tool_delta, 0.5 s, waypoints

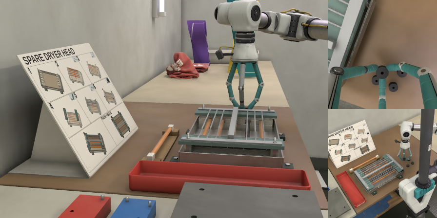R 246 287 1338, 1 100 0, 29 0 96, 21, tips 0 -17 199, 15 8 199, -15 9 199. Camera 325, 0 21 98, 100 0 0

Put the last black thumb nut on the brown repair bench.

R505504531500501560485t500510497i487493495m513491494
